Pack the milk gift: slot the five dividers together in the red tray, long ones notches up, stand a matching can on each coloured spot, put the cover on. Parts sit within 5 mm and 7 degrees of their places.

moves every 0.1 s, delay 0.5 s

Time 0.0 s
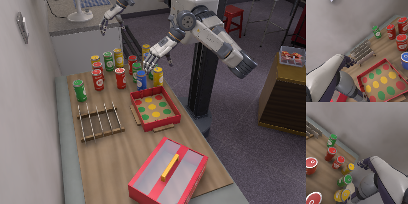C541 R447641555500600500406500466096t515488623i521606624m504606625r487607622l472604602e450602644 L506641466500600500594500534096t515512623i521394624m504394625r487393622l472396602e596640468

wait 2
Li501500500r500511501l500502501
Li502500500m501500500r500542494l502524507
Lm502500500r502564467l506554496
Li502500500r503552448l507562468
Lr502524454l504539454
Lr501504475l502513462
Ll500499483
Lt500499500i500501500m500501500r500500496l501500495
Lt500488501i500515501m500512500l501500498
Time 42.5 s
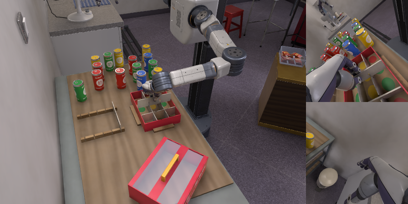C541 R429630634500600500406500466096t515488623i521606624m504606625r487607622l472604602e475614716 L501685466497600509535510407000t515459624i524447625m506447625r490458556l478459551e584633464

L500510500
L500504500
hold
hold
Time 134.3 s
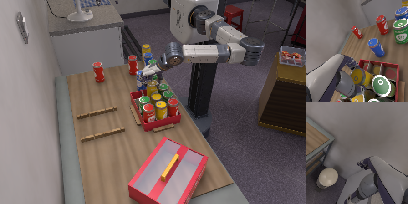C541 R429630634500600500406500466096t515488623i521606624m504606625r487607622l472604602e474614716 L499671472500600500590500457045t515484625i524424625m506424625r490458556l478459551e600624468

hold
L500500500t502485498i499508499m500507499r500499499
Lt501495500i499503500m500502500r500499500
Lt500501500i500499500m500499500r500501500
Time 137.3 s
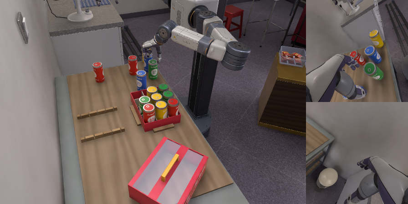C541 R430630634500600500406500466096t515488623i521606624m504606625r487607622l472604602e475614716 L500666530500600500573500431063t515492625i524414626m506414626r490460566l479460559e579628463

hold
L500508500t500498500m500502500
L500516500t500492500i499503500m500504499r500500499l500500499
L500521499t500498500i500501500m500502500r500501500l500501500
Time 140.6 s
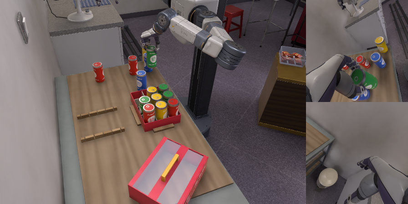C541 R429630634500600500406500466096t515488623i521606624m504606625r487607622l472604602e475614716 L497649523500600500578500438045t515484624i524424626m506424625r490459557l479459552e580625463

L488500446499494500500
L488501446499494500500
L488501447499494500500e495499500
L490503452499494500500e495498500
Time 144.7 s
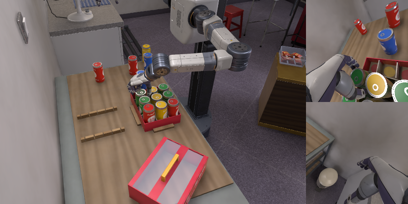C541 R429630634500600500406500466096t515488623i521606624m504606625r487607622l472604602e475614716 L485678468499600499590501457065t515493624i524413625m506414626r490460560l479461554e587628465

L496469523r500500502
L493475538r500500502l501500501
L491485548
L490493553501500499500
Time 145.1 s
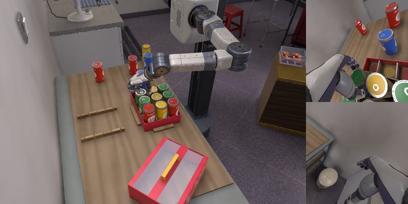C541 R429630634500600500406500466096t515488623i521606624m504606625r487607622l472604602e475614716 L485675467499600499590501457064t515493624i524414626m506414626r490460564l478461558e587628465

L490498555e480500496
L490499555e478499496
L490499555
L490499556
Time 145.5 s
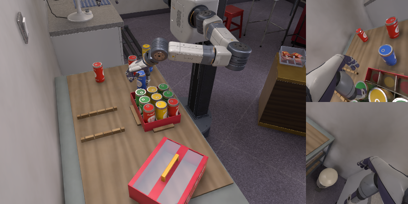C541 R430630634500600500406500466096t515488623i521606624m504606625r487607622l472604602e475614716 L483665481498600499590501457064t515493624i524414626m506414626r490460566l479461559e585627464

L489500556
L489502556
L490503555501501499500e454500504
L490505554
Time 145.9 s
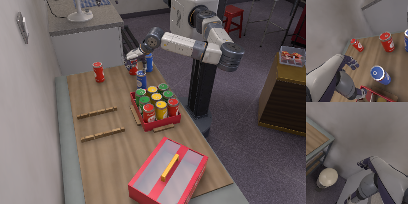C541 R430630634500600500406500466096t515488623i521606624m504606625r487607622l472604602e475614716 L479664503499600499590500457064t515493624i524414626m506414626r490460566l479461560e576627463

L490507554
L492512548
L494517536
L497515521
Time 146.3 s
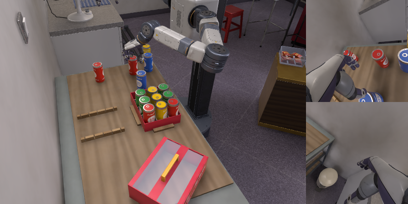C541 R429630634500600500406500466096t515488623i521606624m504606625r487607622l472604602e475614716 L475664526500600500590500457064t515493624i524414626m506414626r490460566l479461560e559629463

L499508508
hold
L500500500
hold
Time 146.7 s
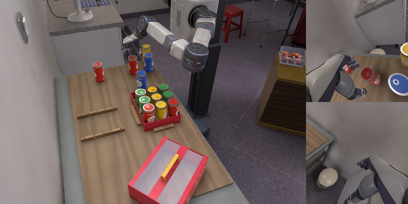C541 R429630634500600500406500466096t515488623i521606624m504606625r487607622l472604602e475614716 L471669546500600500590500457064t515492624i524414626m506414626r490460566l479461560e541631467

L499501500t500499500
L500508499t500494500i500502500m500503499r500500499
L500516499t500497500i500503500m500503500r499500500
L501520500t500493500m500504500r500500499l500500499
L500518500t500501500m500501500r500500501l500501500e501506501
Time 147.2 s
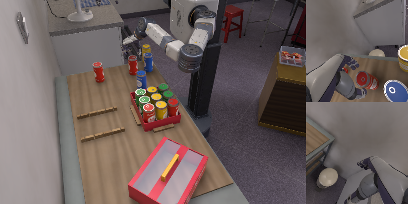C541 R430630634500600500406500466096t515488623i521606624m504606625r487607622l472604602e475614716 L471671548500600500590500457064t515492624i524414626m506414626r490460566l479461560e539632468

L500511500l500501500e501503500
Ll500500501
hold
hold
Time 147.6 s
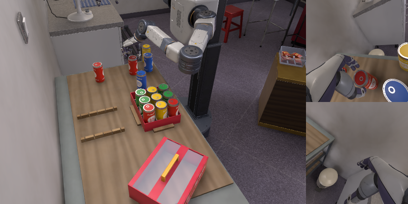C541 R430630634500600500406500466096t515488623i521606624m504606625r487607622l472604602e475614716 L471676548500600500590500457057t515488624i524416626m506417625r490460566l479461559e540635468

hold
L500501500t500495500i500505500m500505500
Lr500500499
L500501500t500495500i500505500m500505500
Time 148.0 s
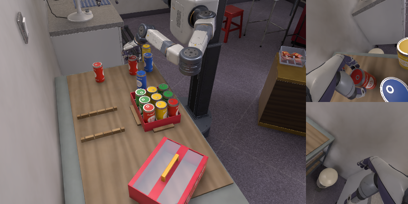C541 R429630634500600500406500466096t515488623i521606624m504606625r487607622l472604602e475614716 L471679548500600500590500457058t515490624i524417626m506417625r490460567l479461560e540636468

Lt500496500i500505500m500505500
Lt500496500i500506500m500505500
Lt499500500i500501500m500501500
Lt500492499i499503499m500502499r500500499l500500499
Lt501485498i499506499m500505499r500500497l501500497
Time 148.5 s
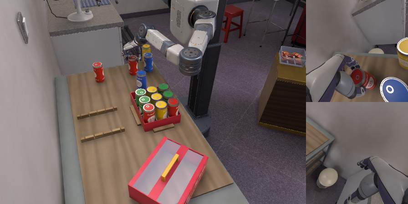C541 R429630634500600500406500466096t515488623i521606624m504606625r487607622l472604602e475614716 L471679548500600500590500457048t515485624i524423626m506422625r490460566l479461560e540636468

Lt502480497i499509499m500508498
L500498500i499509499r500500497l501499497
L500485500t501480496i499511498m500510497r500500497l501500497
L500469498
L504454494r500500497l500500498
L508447488m500510498r500500497l500500498
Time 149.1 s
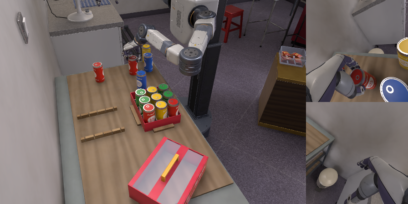C541 R430630634500600500406500466096t515488623i521606624m504606625r487607622l472604602e475614716 L471679548500600500590500457045t515484624i524424625m506423625r490460564l479461558e540636468

Re500500500 L515448478e523475492
L520455469t502481496r500499498l500499498e537478490
L526466461
L530476456
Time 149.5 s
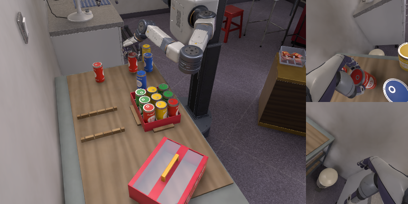C541 R429630634500600500406500466096t515488623i521606624m504606625r487607622l472604602e475614716 L471669547500600500590500457045t515483624i524424625m506423625r490460561l479461555e540631468

L531486453r499499499l500499499
L532492451
L532497451
L532498451r500499499l500499499
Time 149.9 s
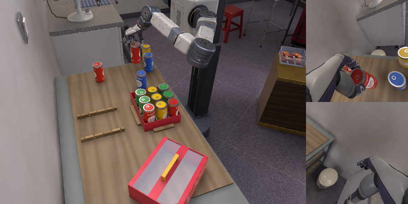C541 R429630634500600500406500466096t515488623i521606624m504606625r487607622l472604602e475614716 L479651535500600500590500457045t515483624i524424625m506424625r490460558l479460553e554623464

L532499451
L531500453
L527499459
L521499468
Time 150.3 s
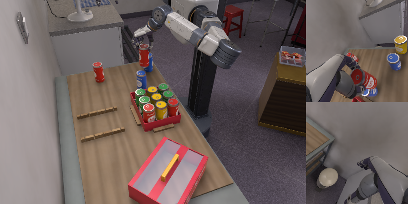C541 R429630634500600500406500466096t515488623i521606624m504606625r487607622l472604602e475614716 L492647515500600500590500457045t515484624i524424625m506424625r490459557l478459552e580624463

L512499482
hold
hold
hold
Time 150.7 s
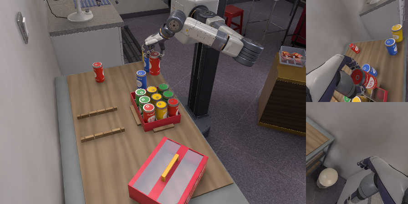C541 R430630634500600500406500466096t515488623i521606624m504606625r487607622l472604602e475614716 L505647496500600500590500457045t515484624i524424625m506424625r490458556l478458551e601624469

L500499500
L500501500
L501511500
L501524500
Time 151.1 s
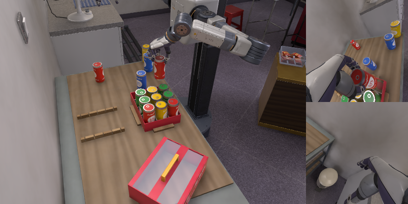C541 R429630634500600500406500466096t515488623i521606624m504606625r487607622l472604602e475614716 L508647491500600500590500456045t515484624i524424625m506424625r490458556l478458551e605624471

Re500500500 L501534500e510502505
L500538500500500501500e509503504
L500533500
L500525500
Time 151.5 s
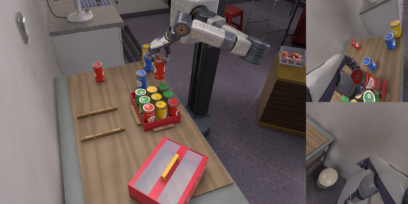C541 R429630634500600500406500466096t515488623i521606624m504606625r487607622l472604602e474614716 L508648491500600500590500456045t515484624i524424625m506424625r490458556l478458551e606624471

L500518500
L500516500
L500520501
L501524500
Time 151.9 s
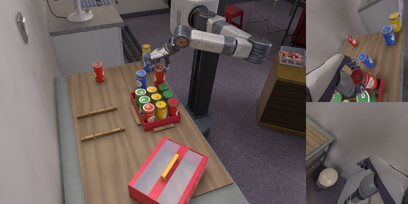C541 R429630634500600500406500466096t515488623i521606624m504606625r487607622l472604602e475614716 L508663491500600500590500456045t515484624i524424625m506424625r490458556l478458551e609625473

L501522500
L500517500
L500509501
hold
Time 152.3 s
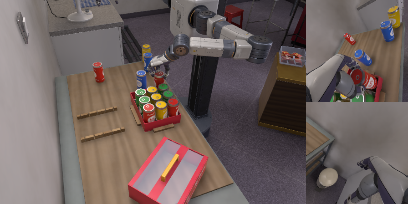C541 R429630634500600500406500466096t515488623i521606624m504606625r487607622l472604602e475614716 L508671491500600500590501456045t515484624i524424625m506424625r490458556l478458551e610624473

hold
hold
L500500500t501485498i499508499m500507498r500499500
Lt500495500i500503500m500503500
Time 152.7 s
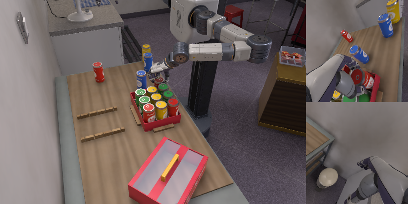C541 R429630634500600500406500466096t515488623i521606624m504606625r487607622l472604602e475614716 L508679491500600500590501456045t516484624i524424625m506424625r490458556l478458551e610624473

Lt500501500i500499500m500499500r500501500
Lt500503500i500497500m500497500r500501500
Lt500505500i500495500m500495500
Lt500509500i499490500m500491500r500500503l501502502
Lt500506500i499492500m500493500r500501503l500501503
Li499496500r500501507l501502506
Ll500501503
hold
L500498500r500500502l500500502
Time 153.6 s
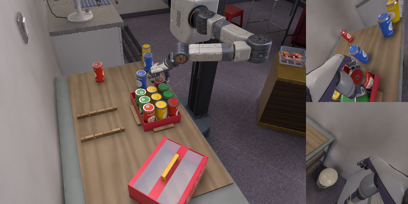C541 R429630634500600500406500466096t515488623i521606624m504606625r487607622l472604602e475614716 L508679491499600500590501456053t515488624i524420626m506420626r490458556l478458551e610624473

L500486500t500499500r500500502
L498473502r500500502
L492468513500502500500r500500502l500500502
L485471527500504500500
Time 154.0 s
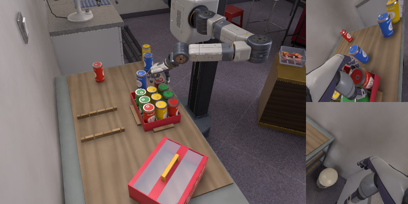C541 R429630634500600500406500466096t515488623i521606624m504606625r487607622l472604602e475614716 L508679491499600500590501456064t515493624i523414626m506414625r490460563l478460556e610624473

L479481540500505500500
L476490547500505499500l501501501
L476496551500505499500
L477497552500506500500
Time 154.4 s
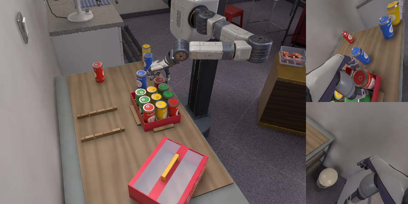C541 R430630634500600500406500466096t515488623i521606624m504606625r487607622l472604602e475614716 L507671492499600500590501456063t515492624i523414626m506414625r490460565l478460558e609624472

Re500500500 L480499553500506500500e446503489
L483499554500506500500e443502493
L486499556500506500500e441500496
L489500556501506500500e440500501
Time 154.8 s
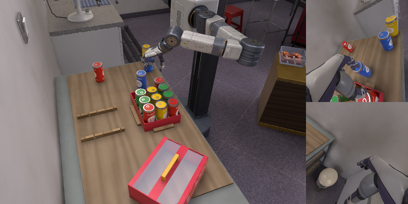C541 R429630634500600500406500466096t515488623i521606624m504606625r487607622l472604602e475614716 L499664509500600500587500450063t515492624i523414626m506414625r490460566l479461560e592626466

L492501556501506501500
L495502556500506501500
L498503556500506500500
L500504557500506500500
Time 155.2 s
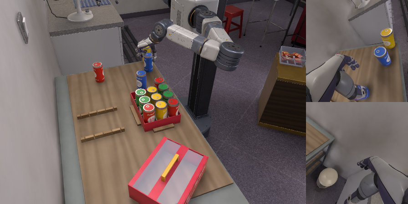C541 R430630634500600500406500466096t515488623i521606624m504606625r487607622l472604602e474614716 L491664531500600499582499443063t515492624i523414626m506414625r490460566l479461560e569627463

L503506556500505500500
L504509553501505500500e445500530
L504513544501505500500e456504528
L503515530500504500500
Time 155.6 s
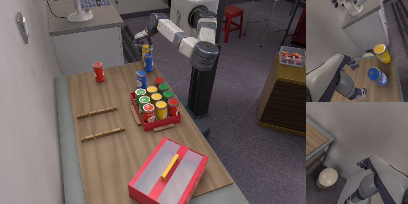C541 R430630634500600500406500466096t515488623i521606624m504606625r487607622l472604602e474614716 L488664554500600499577500436063t515492624i523414626m506414625r490460566l479461560e543627467

L502511515
L501505505
L500501500
hold
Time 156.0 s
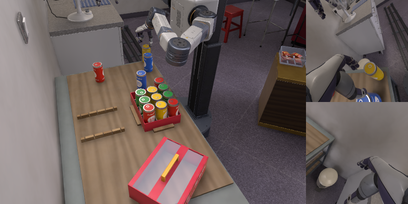C541 R429630634500600500406500466096t515488623i521606624m504606625r487607622l472604602e474614716 L489667576500600500572500431063t515492624i523414626m506414625r490460566l479461560e520628479

hold
L500508500t500497500m500501500
L500516499t500491500i500503500m500504500r500500498l500499498
L500520499t500497500i500501500m500502500r500500499l500500499
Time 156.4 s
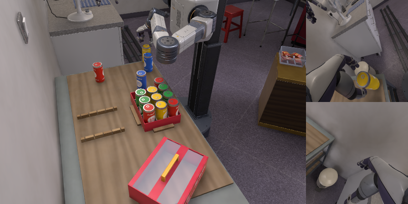C541 R429630634500600500406500466096t515488623i521606624m504606625r487607622l472604602e474614716 L490671582500600499570500429063t515492624i523414626m506414625r490460566l479461560e515630482

L500518499t500490499i500505499m500506499r500500498l500499498
L500512500t500503500i500501500m500500499r500500501l500500501
Lm500499500
Lt499506500
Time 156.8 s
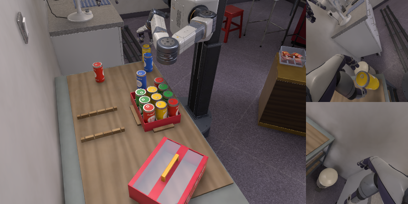C541 R429630634500600500406500466096t515488623i521606624m504606625r487607622l472604602e475614716 L490674582500600500570500429060t515489624i523415626m506415626r490460566l479461560e516632482

Lm500499501
Lt500501500
L500500500t500494500i500505500m500505500
L500501500t500494500
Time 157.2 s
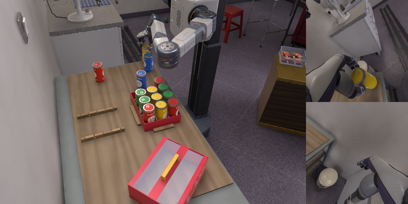C541 R430630634500600500406500466096t515488623i521606624m504606625r487607622l472604602e475614716 L490679582500600500570500429055t515487624i523417625m506417625r490460566l479461559e517636481

Lm500505500
Lt500496500i500505500m500505500
Lt500501500i500505500m500505500
Lt500501500i500501500m500501500
Lt500492499i500503499m500503499r500500499l500500499
